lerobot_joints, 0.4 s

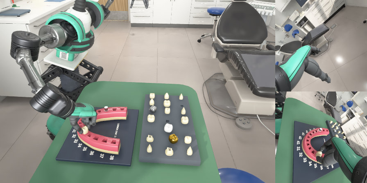R joints 56 103 -57 54 146 -90 -105, 334 -675 76, 0 0 -100, 57 82 0, 8, tips 16 30 124, 16 61 125, 7 45 62, -10 43 56, -22 42 51. L joints 8 76 60 118 87 -105 16, 408 435 279, 0 0 -100, -100 0 0, 96, tips 15 12 123, 21 -106 124, 4 -106 125, -13 -107 122, -28 -104 102. Torso joints 113. Base. Camera 584 -1186 584, -10 83 -55, 99 11 -1
{"right_j1.pos": 55.5, "right_j2.pos": 103.2, "right_j3.pos": -57.1, "right_j4.pos": 54.1, "right_j5.pos": 145.9, "right_j6.pos": -90.2, "right_j7.pos": -105.1, "right_grip.pos": 8, "right_thumb_x.pos": 16.2, "right_thumb_y.pos": 30.2, "right_thumb_z.pos": 124.2, "right_index_x.pos": 16.5, "right_index_y.pos": 60.6, "right_index_z.pos": 125.3, "right_middle_x.pos": 6.8, "right_middle_y.pos": 45.4, "right_middle_z.pos": 62.4, "right_ring_x.pos": -9.9, "right_ring_y.pos": 43.2, "right_ring_z.pos": 56.1, "right_little_x.pos": -21.8, "right_little_y.pos": 41.7, "right_little_z.pos": 50.6, "left_j1.pos": 8.5, "left_j2.pos": 75.6, "left_j3.pos": 59.7, "left_j4.pos": 118.3, "left_j5.pos": 87.0, "left_j6.pos": -105.1, "left_j7.pos": 16.4, "left_grip.pos": 100, "left_thumb_x.pos": 15.0, "left_thumb_y.pos": 12.0, "left_thumb_z.pos": 123.1, "left_index_x.pos": 21.1, "left_index_y.pos": -105.7, "left_index_z.pos": 124.2, "left_middle_x.pos": 4.0, "left_middle_y.pos": -106.2, "left_middle_z.pos": 125.3, "left_ring_x.pos": -12.5, "left_ring_y.pos": -106.9, "left_ring_z.pos": 121.5, "left_little_x.pos": -28.1, "left_little_y.pos": -104.4, "left_little_z.pos": 102.2, "t1.pos": 113.4, "forward.pos": 0.0, "left.pos": 0.0, "turn_left.pos": 0.0}

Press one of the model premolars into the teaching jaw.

{"right_j1.pos": 55.4, "right_j2.pos": 101.9, "right_j3.pos": -58.6, "right_j4.pos": 53.1, "right_j5.pos": 146.4, "right_j6.pos": -89.3, "right_j7.pos": -106.3, "right_grip.pos": 0, "right_thumb_x.pos": 16.6, "right_thumb_y.pos": 49.0, "right_thumb_z.pos": 118.1, "right_index_x.pos": 19.1, "right_index_y.pos": 41.5, "right_index_z.pos": 118.1, "right_middle_x.pos": 6.8, "right_middle_y.pos": 44.6, "right_middle_z.pos": 62.9, "right_ring_x.pos": -10.0, "right_ring_y.pos": 43.5, "right_ring_z.pos": 56.0, "right_little_x.pos": -21.4, "right_little_y.pos": 41.7, "right_little_z.pos": 50.5, "left_j1.pos": 8.5, "left_j2.pos": 76.2, "left_j3.pos": 59.6, "left_j4.pos": 118.3, "left_j5.pos": 87.2, "left_j6.pos": -105.0, "left_j7.pos": 16.8, "left_grip.pos": 100, "left_thumb_x.pos": 15.0, "left_thumb_y.pos": 12.0, "left_thumb_z.pos": 123.1, "left_index_x.pos": 21.1, "left_index_y.pos": -105.7, "left_index_z.pos": 124.2, "left_middle_x.pos": 4.0, "left_middle_y.pos": -106.2, "left_middle_z.pos": 125.3, "left_ring_x.pos": -12.5, "left_ring_y.pos": -106.9, "left_ring_z.pos": 121.5, "left_little_x.pos": -28.1, "left_little_y.pos": -104.4, "left_little_z.pos": 102.2, "t1.pos": 112.8, "forward.pos": 0.0, "left.pos": 0.1, "turn_left.pos": 0.0}
